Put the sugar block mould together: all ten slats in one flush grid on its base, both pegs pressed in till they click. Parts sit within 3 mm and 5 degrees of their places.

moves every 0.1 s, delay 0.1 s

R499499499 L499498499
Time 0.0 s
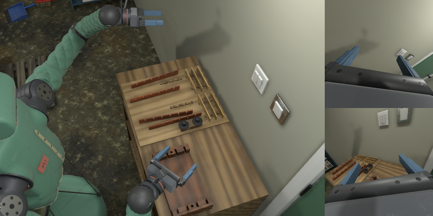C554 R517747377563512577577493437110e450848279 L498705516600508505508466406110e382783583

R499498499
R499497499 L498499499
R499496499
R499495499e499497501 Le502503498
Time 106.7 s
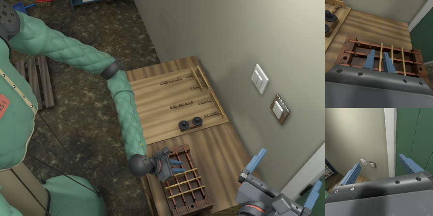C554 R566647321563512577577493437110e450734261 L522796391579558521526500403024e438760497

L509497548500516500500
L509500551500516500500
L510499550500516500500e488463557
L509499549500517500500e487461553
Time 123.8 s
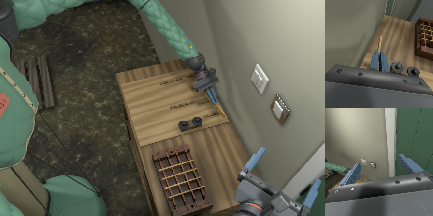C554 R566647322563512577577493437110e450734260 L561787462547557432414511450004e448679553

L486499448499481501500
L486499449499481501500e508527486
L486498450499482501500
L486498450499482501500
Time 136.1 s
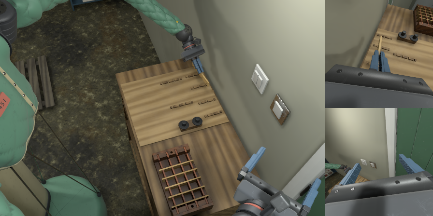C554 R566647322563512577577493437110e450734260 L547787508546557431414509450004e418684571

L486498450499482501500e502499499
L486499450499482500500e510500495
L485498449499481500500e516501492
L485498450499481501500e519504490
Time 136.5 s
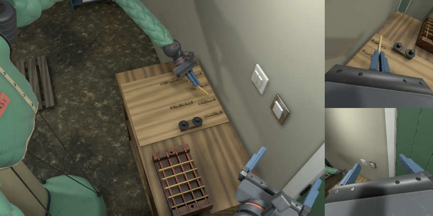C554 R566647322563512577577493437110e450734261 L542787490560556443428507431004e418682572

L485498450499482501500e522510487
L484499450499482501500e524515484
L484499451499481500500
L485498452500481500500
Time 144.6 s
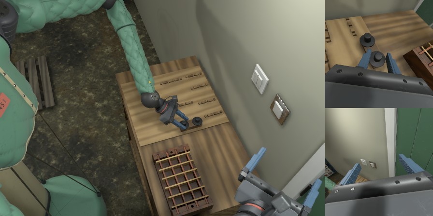C554 R566647322563512577577493437110e450734261 L528807449576560475469500405042e435704555

L499499500500500500460
L499499500500500500460
L499499500500500500460
L499499500500500500462
hold
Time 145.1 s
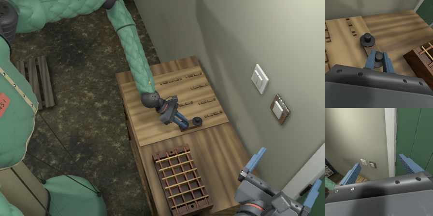C554 R566647322563512577577493437110e450734261 L528807449576560475469500405020e435704555

hold
L498497500
L498488500
L499477499
L499463497e506479504
L499453493e509474503
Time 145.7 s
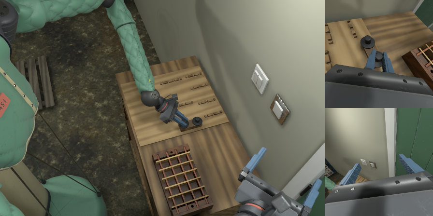C554 R566647322563512577577493437110e450734261 L528801449576560475469500405018e435699557

L500456479e516481495
L502464464e525490485
L503479453e533502474
L503492449e536510467
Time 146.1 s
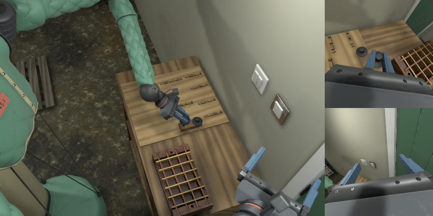C554 R566647322563512576577493437110e450734260 L528786441576560475469500405018e440693556

L502497446500500499500e537514462
L502498446
L502498446
L502498446
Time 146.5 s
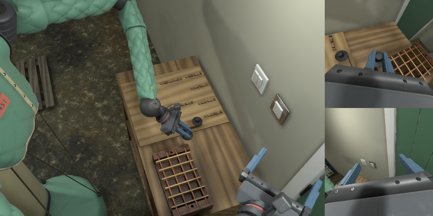C554 R567647321563512577577493437110e450734261 L529784415577559475469500405018e456699537

L502498446
L501499446
L502499446e528512452
L502498447e526510451
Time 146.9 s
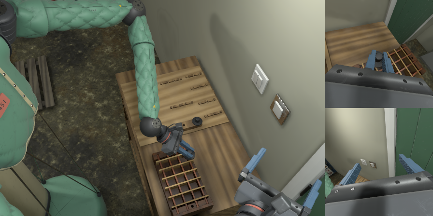C554 R566647321563512577577493437110e450734260 L530784392577559475469500405018e468705518

L502498448e523510451
L501498447
L502498447
L502499450
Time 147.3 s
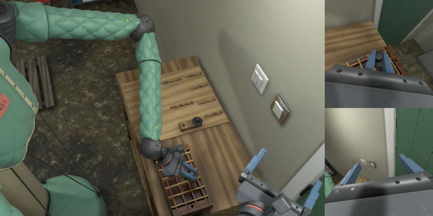C554 R566647321563512577577493437110e450734260 L531784371577559475469500405018e475709503

L501504455
L501510463
L500516477
L499519492
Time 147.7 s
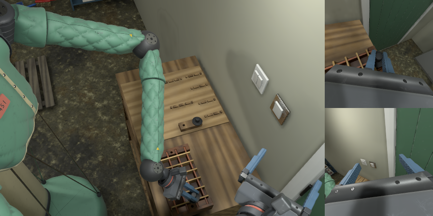C554 R566647321563512577577493437110e450734261 L532786351577559476470500405018e479714484

L499517500
L499513502
L498506501
L498501500
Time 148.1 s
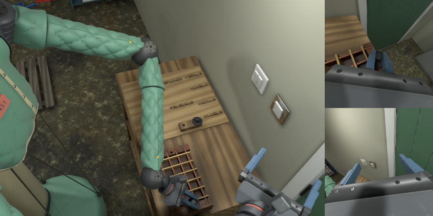C554 R566647321563512577577493437110e450734261 L532794349577559475470500405018e478718481

hold
hold
hold
hold
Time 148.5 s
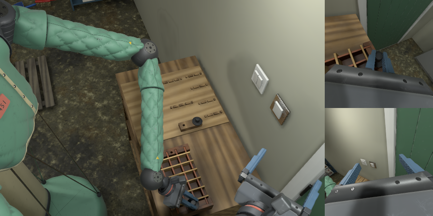C554 R566647321563512577577493437110e450734261 L532795349577559475469500405018e477719481

L499498502
L499498503
hold
hold
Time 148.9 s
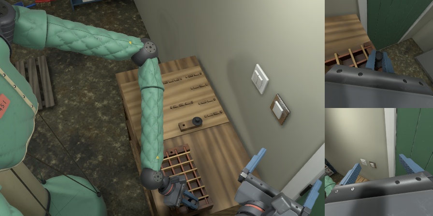C554 R566647321563512577577493437110e450734261 L532795349577559475469500405018e477719481

hold
L499500500
L498501500
L498503501
L499503501
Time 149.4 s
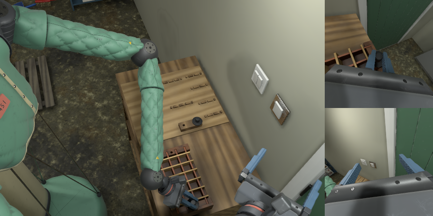C554 R566647321563512577577493437110e450734261 L532796349577559475469500405018e477719481

L499504501
L499504501
L498505501
L498504501
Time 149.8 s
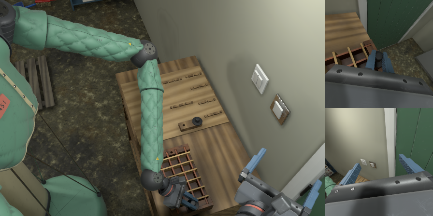C554 R566647321563512577577493437110e450734261 L532798349577559475469500405018e477720480

hold
L498502501
hold
hold
